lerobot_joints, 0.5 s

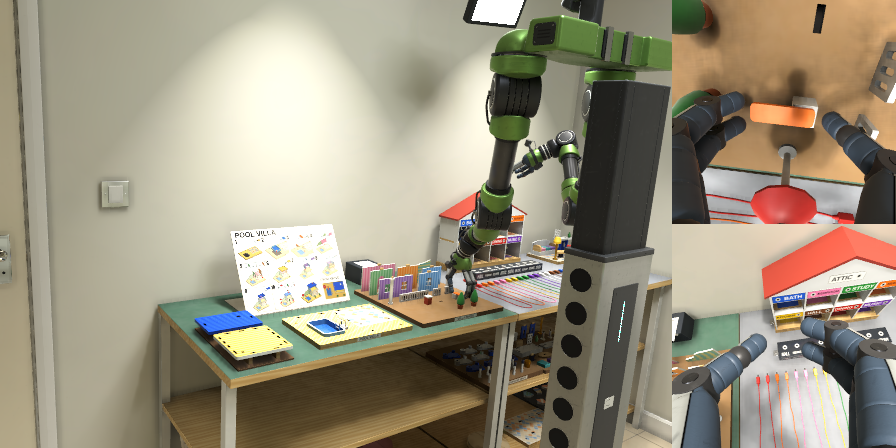R joints 41 12 125 65 -105 71, 547 -419 486, 79 -8 -61, -9 -100 2, 29, tips 0 -24 146, 12 22 147, -12 22 147. L joints -42 17 56 -31 -49 -124, 483 -91 48, -7 0 -100, 100 -2 -7, 65, tips 0 42 145, 12 -41 146, -12 -40 146. Torso joints 816. Base. Camera -925 1485 680, 80 -56 -19, -57 -82 5
{"right_j1.pos": 41.4, "right_j2.pos": 11.8, "right_j3.pos": 125.2, "right_j4.pos": 64.8, "right_j5.pos": -105.5, "right_j6.pos": 70.7, "right_grip.pos": 23, "right_thumb_x.pos": 0.0, "right_thumb_y.pos": -23.7, "right_thumb_z.pos": 145.7, "right_index_x.pos": 11.5, "right_index_y.pos": 22.4, "right_index_z.pos": 146.6, "right_middle_x.pos": -11.5, "right_middle_y.pos": 22.4, "right_middle_z.pos": 146.6, "left_j1.pos": -41.7, "left_j2.pos": 17.3, "left_j3.pos": 55.9, "left_j4.pos": -30.8, "left_j5.pos": -48.7, "left_j6.pos": -123.6, "left_grip.pos": 52, "left_thumb_x.pos": 0.0, "left_thumb_y.pos": 41.9, "left_thumb_z.pos": 145.2, "left_index_x.pos": 11.5, "left_index_y.pos": -40.9, "left_index_z.pos": 146.2, "left_middle_x.pos": -11.5, "left_middle_y.pos": -40.5, "left_middle_z.pos": 146.4, "t1.pos": 816.3, "forward.pos": 0.0, "left.pos": 0.0, "turn_left.pos": 0.0}

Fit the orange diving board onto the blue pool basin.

{"right_j1.pos": 41.5, "right_j2.pos": 11.8, "right_j3.pos": 125.2, "right_j4.pos": 64.8, "right_j5.pos": -105.5, "right_j6.pos": 70.7, "right_grip.pos": 23, "right_thumb_x.pos": 0.0, "right_thumb_y.pos": -23.9, "right_thumb_z.pos": 145.7, "right_index_x.pos": 11.5, "right_index_y.pos": 22.8, "right_index_z.pos": 146.7, "right_middle_x.pos": -11.5, "right_middle_y.pos": 22.8, "right_middle_z.pos": 146.7, "left_j1.pos": -41.7, "left_j2.pos": 17.7, "left_j3.pos": 54.5, "left_j4.pos": -31.2, "left_j5.pos": -47.7, "left_j6.pos": -122.9, "left_grip.pos": 40, "left_thumb_x.pos": 0.0, "left_thumb_y.pos": 34.9, "left_thumb_z.pos": 145.2, "left_index_x.pos": 11.5, "left_index_y.pos": -33.9, "left_index_z.pos": 146.2, "left_middle_x.pos": -11.5, "left_middle_y.pos": -36.0, "left_middle_z.pos": 146.3, "t1.pos": 816.3, "forward.pos": 0.0, "left.pos": 0.0, "turn_left.pos": 0.0}
